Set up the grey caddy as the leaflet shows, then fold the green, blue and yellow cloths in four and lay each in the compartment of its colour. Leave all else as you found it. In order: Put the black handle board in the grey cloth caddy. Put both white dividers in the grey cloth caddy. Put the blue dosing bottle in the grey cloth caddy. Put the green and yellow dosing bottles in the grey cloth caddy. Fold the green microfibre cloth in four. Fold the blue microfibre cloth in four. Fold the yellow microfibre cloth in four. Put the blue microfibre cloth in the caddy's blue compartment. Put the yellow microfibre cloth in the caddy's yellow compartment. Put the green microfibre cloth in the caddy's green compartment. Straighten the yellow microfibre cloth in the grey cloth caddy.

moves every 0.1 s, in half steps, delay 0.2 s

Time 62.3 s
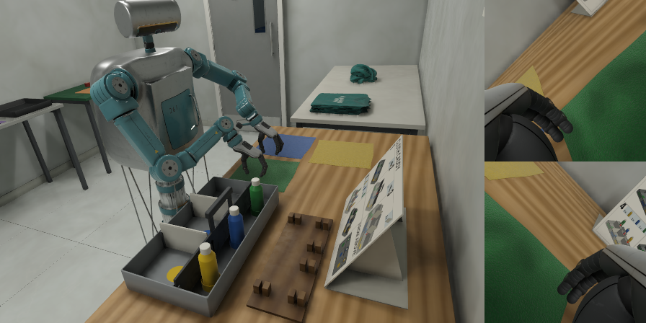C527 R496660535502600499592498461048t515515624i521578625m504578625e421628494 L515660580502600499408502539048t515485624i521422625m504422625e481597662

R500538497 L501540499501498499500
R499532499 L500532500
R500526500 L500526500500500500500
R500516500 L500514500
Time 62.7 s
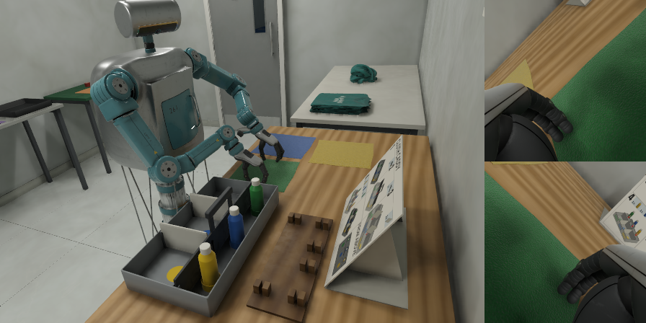C527 R496670534502600499592498461048t515515624i521578625m504578625e419629494 L515670580502600500408502538048t515485624i521422625m504422625e479602660

L499512501
hold
R499512499500500500500
Lt501499501
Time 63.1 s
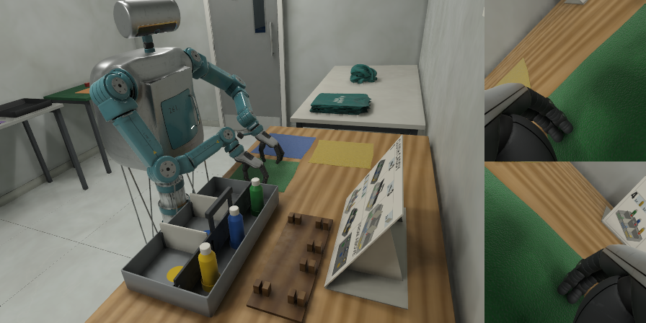C527 R496671535502600499592498461048t514515624i521578625m504578625e419629495 L515671579502600499408502539049t514485624i521422625m504422625e479603659

Rt502500501
L500510503
R499510499 L500510503
Lt502499500
R500510500t503500500
hold
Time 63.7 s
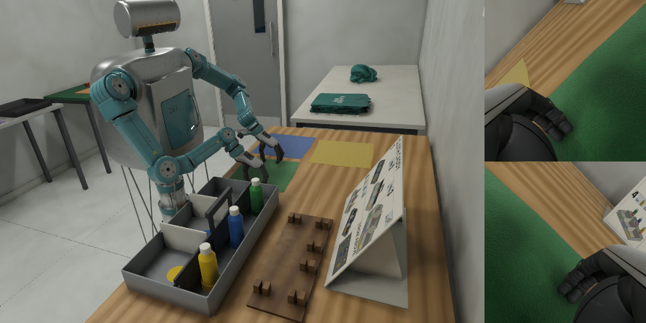C527 R496671535501600500592499461048t514515624i521578625m504578625e419629494 L515671579501600500408501539048t514485624i521422625m504422625e479603659

hold
Rt501505500i500495500m500495500 Lt501495500i500505500m500505500
hold
Ri500495500m500495500 Li500505500m500505500
Rt501505500i500495500m500495500 Li500505500m500505500
Ri500495500m500495500 Lt501495500i500505500m500505500
Ri500495500m500495500 Lt501499500i500505500m500505500
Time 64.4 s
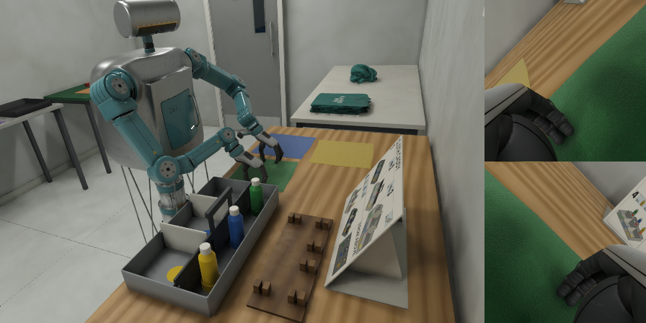C527 R496671535501600500592499461043t514516624i521574625m504574625e419629495 L515671579501600499408501539043t514484624i521426625m504426625e479603659

Rt502506500i500495500m500495500 Lt501500500i500505500m500505500
Ri500495500m500495500 Li500505500m500505500
Rt502501500i500495500m500495500 Li500505500m500505500
Ri500495500m500495500 Li500505500m500505500
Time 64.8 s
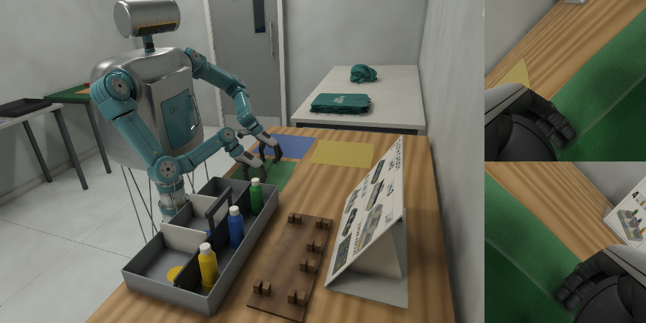C527 R496671535501600500592499461036t514517624i521567625m504567625e419629495 L515671579501600499408502539037t514484624i521432625m504432625e479603659

Ri500495500m500495500 Li500505500m500505500
Ri500495500m500495500 Li500506500m500505500
Ri500495500m500495500 Li500506500m500505500
Ri500495500m500495500 Li500506500m500505500
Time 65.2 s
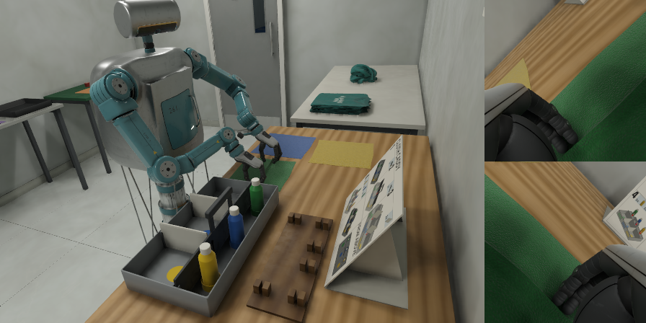C527 R496671535501600500592499461030t514517624i521561625m504561626e419629495 L515671579502600499408502539032t514485624i521438626m504438625e479603659

Ri500495500m500495500 Li500506500m500505500
Ri500494500m500495500 Li500506500m500505500
Ri500494500m500495500 Li500507499m500505500
Ri500494499m500495500 Li500507498m500505500
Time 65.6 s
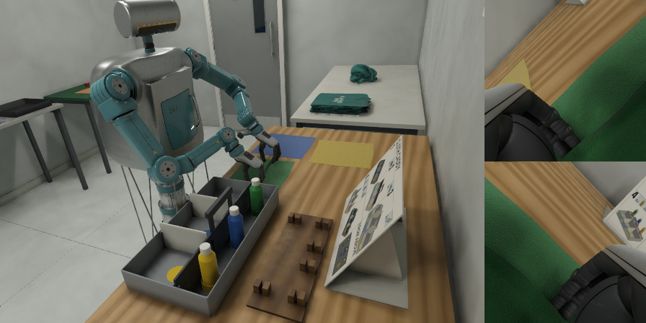C527 R496671535502600500592498461024t514516624i521555626m504555626e419629495 L515671579502600499408502539026t514486624i521445626m504445625e479603659

Ri500495499m500495500 Lm500505500
Rt502512499i499495498m500498499 Lt501490499i500504498m500501499
Rt503524496i498489495m500496497 Lt502478496i499510496m501504497
Rt504535491i498483492m501492495 Lt503467492i498516492m501507495
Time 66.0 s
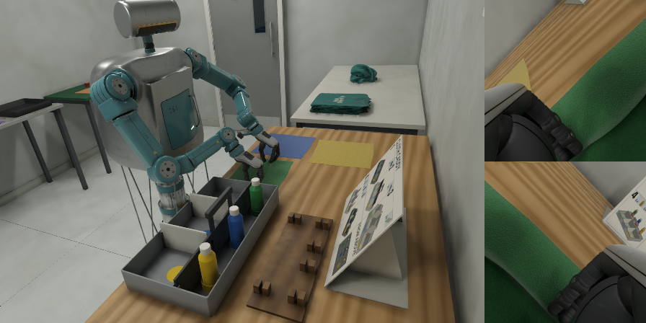C527 R496671535502600500592498461017t514516624i521548625m504549625e419629495 L515671579502600499408502539017t515484624i521453624m504451625e479603659

R500508497t503530490i499484491m501491495 Lt503469491i497516492m501509496
Rt503527490m500492497 Lt503473491m500509497
Rt503528489 Lt503472490i498514492
Rt503528489i498484491
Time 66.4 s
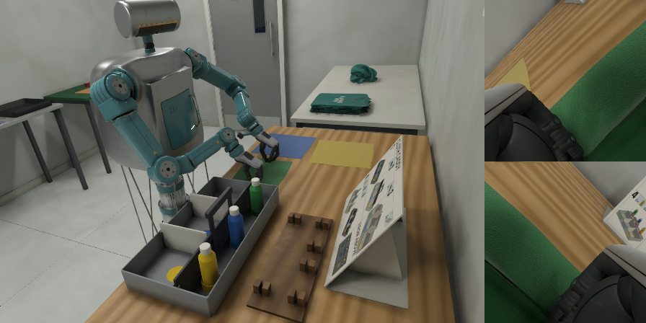C527 R496671535502600500592498461000t515529623i520542623m505544623e419629495 L515671579502600499408502539000t515471623i520459622m506455623e479603659

Rt503529489m500492496 Lt504471489
hold
R501506499 L501506501t504471489m499508495
R508488494t503530489 L508488497
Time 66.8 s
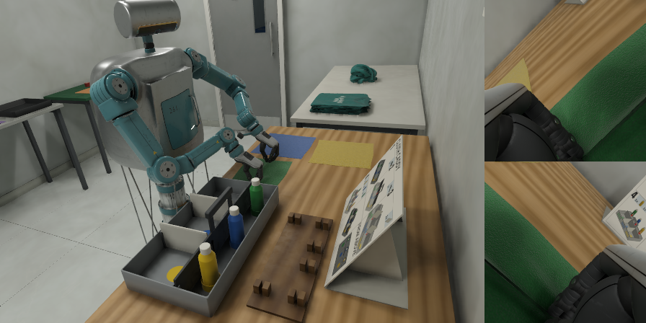C527 R496671535502600500592498461000t516530623i521543623m505544624e419629494 L515671579502600499408502539000t515471623i520459622m506456624e479603659

R521464490 L521462492t504471489
R536432485 L536432488t503471489e527472495
R548412479 L546414480e535464489
R560412474 L560412474
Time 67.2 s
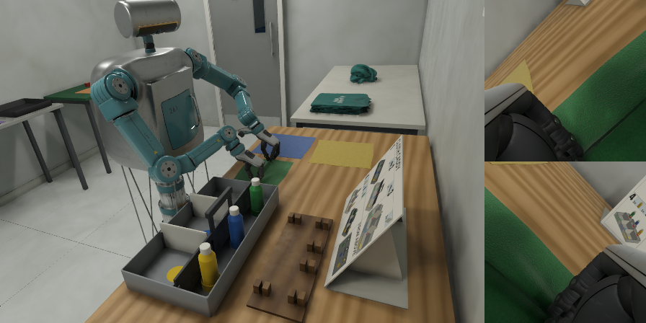C527 R498668534502600500592498461000t516531624i521544624m505544624e420628494 L517668579502600499408502539000t515469623i520458623m505458623e480602659

R573422470 L573422470
R584436464e569448488 L585436465
R591448460e573434478 L592448461
R592456458e572424474 L594456459
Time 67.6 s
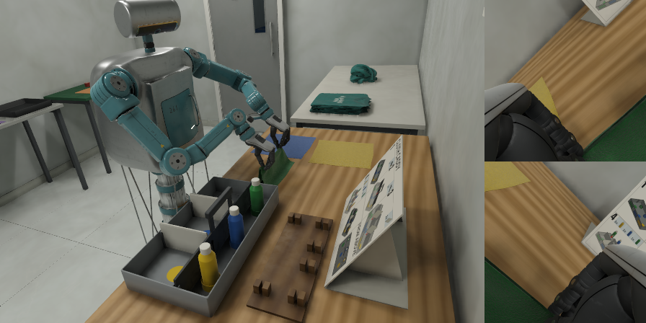C527 R511650528502600499592498461000t516531624i521545624m505544624e432621494 L530650574502600499408502539000t515469624i520457623m505458623e488595655

R590462461e567416476 L590460461
R573470470e552426483 L573468470
R552478477e537444491 L553478479
R528488488e518470495 L528488488
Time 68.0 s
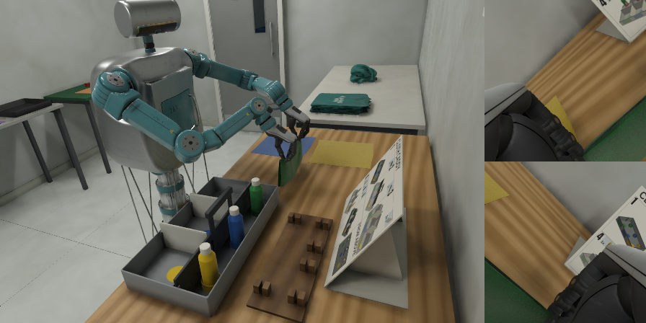C527 R530640520501600499592498461000t516531624i521545624m505544624e447605489 L549640565501600500408501539000t515469624i520457623m505458623e497592642

hold
R501500499
hold
hold
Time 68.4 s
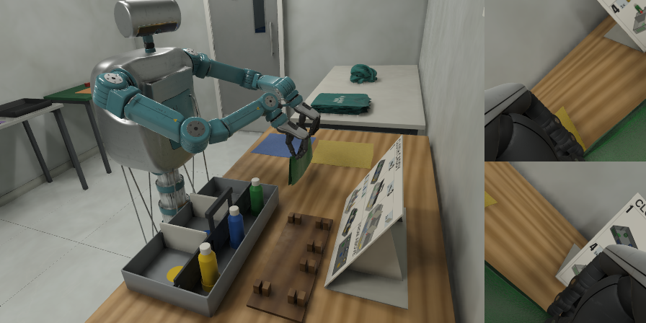C527 R538636517502600499592498461000t516531624i521545624m505544624e452597488 L557636562502600499408502539000t515469624i520457623m505458623e499591637

L501502501
hold
hold
hold
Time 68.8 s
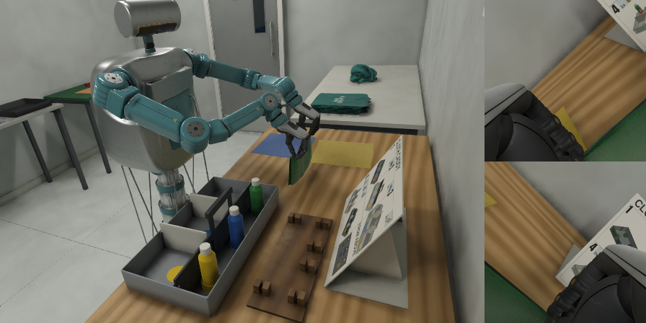C527 R538637517502600499592498461000t516531624i521545624m505544624e452597488 L557637562502600499408502539000t515469624i520457623m505458623e499591637

R483514506 L485514507
R466528515 L466528515
R445540523498500496500 L444538524498500496500
R430544527496500490500 L430544530496500490500
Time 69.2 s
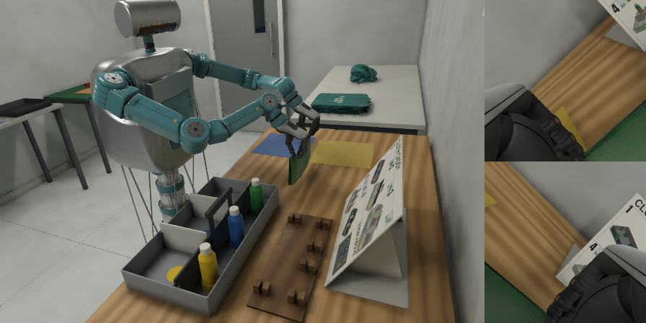C527 R536638517502600499592498461000t516531624i521545624m505544624e451598488 L556638563502600499408502539000t515469624i520457623m505458623e499591638

R419546533494500486500 L420546535494500486500
R416544536493500485500e450550486 L416544536494500483500e452516562
R416544536493500485500e452544490 L416544536494500483500
R419548533493500485500e450542497 L419548533493500485500
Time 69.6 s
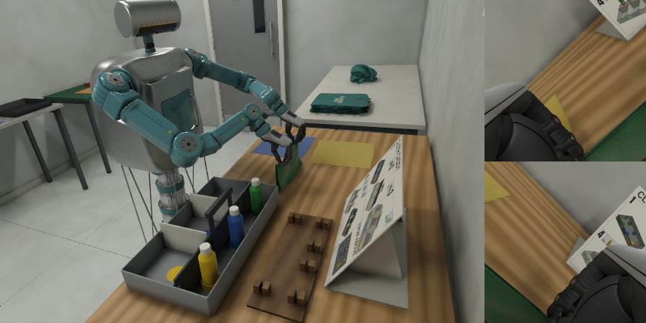C527 R523646523509600497592491461000t516531624i521545624m505544624e442609484 L542647568508600497408509538000t515469624i520457623m505458623e491596649

R424556533494500486500e451542505 L424556533494500486500
R429562531494500486500e452538510 L429562531494502486500
R434562529494500489500e455534512 L436562527495502487500
R441558524496500490500e462528514 L443556525496500490500
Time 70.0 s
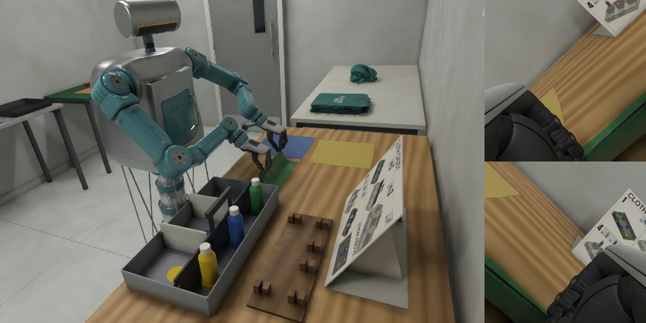C527 R506657530520598492590478462000t516531624i521545624m505544624e431619484 L525657576520598492410522537000t515468623i520457623m505458623e480600660

R455544518 L455542518
R468528514 L468528514500500497500
R483514506 L485514507
hold
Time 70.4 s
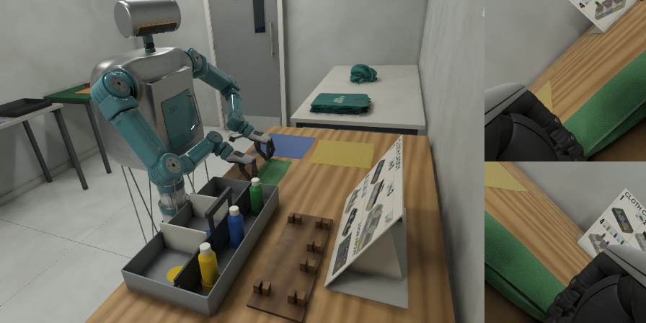C527 R494668536528595489588470463000t516531624i521545624m505543624e423625486 L512668581527596488412529537000t516468623i521457623m505458623e471604665

R500502500
hold
Rt502528489m500493495 Lt503473490m500505497
Rt501519494i499494497m500503499 Lt502482494i499504497m499496500
Rt500500499i501517503m499522503 Lt500501500i501483503m499479503
Rt499485501i500527502m499530502 Lt500517501i501469502m499467504
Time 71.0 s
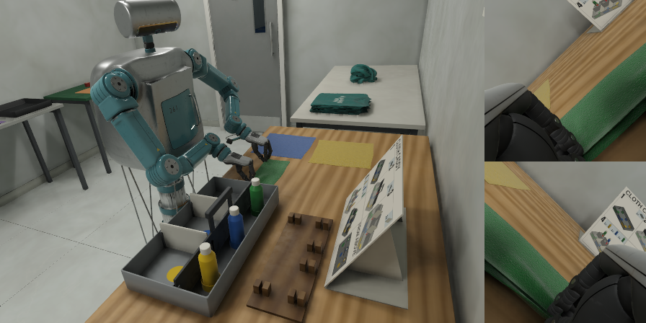C527 R491670537527596489588470463000t516531624i521545624m505544624e422626486 L510670582528595488412530537000t516468624i521456623m505458623e470605665

Rt499479501i500530500m499524501 Lt500523502m500473502
Ri500519499m500514499 Lt499520501i500481499m500486499
Rt499483500i500509499m500507499 Lt500517501m500493499
Rt500485501i500503500 Lt500516501i500496500
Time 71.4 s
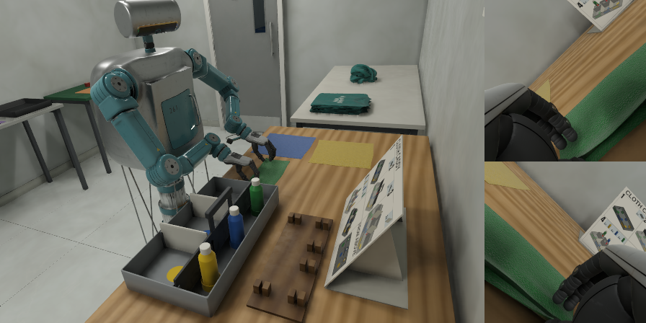C527 R492670537528595489588470463029t516527623i521569626m504571626e422626486 L511669582528595488412530537029t515473623i521430626m504428627e470605665

Rt500485501 Lt500516500m500498500
Rt500485501m500501500 Lt500516500
R497504500t500486501 L499504501501500501500t500516500
R497486500502500507500t500486501 L500484500503500508500
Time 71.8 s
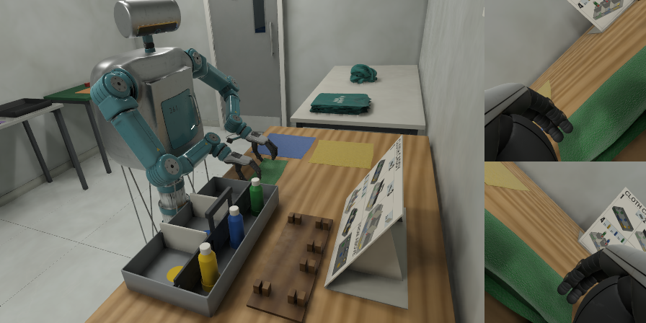C527 R492669536528595489588470462044t515519623i521578625m504578625e422626486 L511669581528595488412530537044t515481623i521421625m504422625e470604665

R498464496505500515500t500487501 L504464496507502515500t500512501
R495438479508504518500t500498500 L522454471510510518500t500500501
R488424458510508521500t500508500e512480464 L535462448510520521500t500492501
R482428444510510521500t500510500 L544476434510526521500t500490500
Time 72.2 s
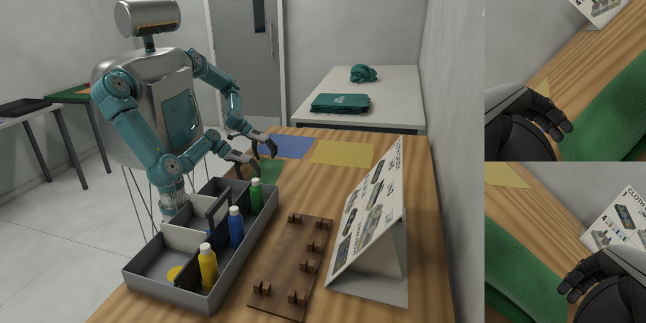C527 R491666536522597491589476462058t515506624i521578625m504578625e423625486 L511665581522597491411523538059t515495624i521421625m504422625e473602665

R480440440509510520500 L544488434510526518500t500492500
R480456451506508517500 L534492447509520514500t500496500
R486470468505504513500 L523494464504514510500
R493484485 L512498481
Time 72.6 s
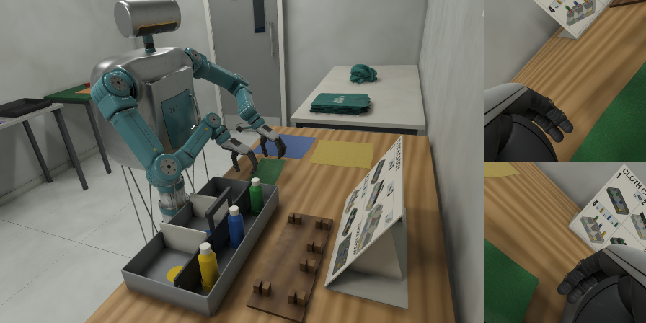C527 R487651526507600497589492455050t515514625i521578625m504578625e424621478 L519660569506600497416507554050t515487624i521421625m504422625e484600656

hold
L500500500500500500500
hold
hold
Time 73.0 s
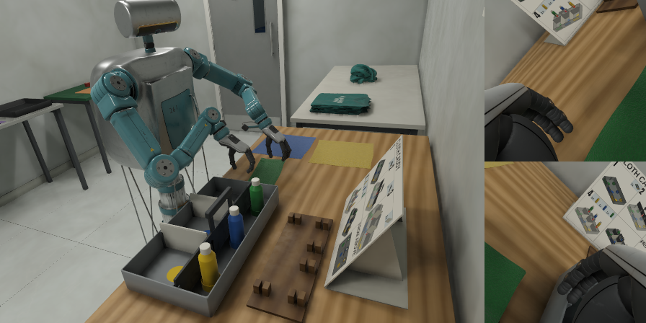C527 R485647522502600499588498453049t515515625i521578625m504578625e423620475 L522659564502600499419502559049t515485625i521421625m504422625e488600651

B500501500
B501507502
B502517506
R503500503 B503530511
B504541515
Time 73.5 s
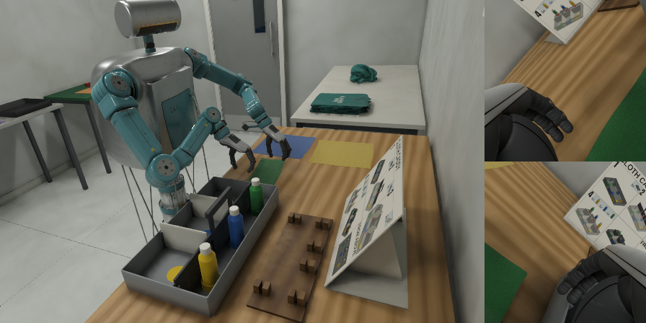C527 R486647523502600499589498454049t515515625i521578625m504578625e424620476 L522659566502600499419502559049t515485625i521421625m504422625e488600652

B505550518
B506557520
B506561521
B506563522
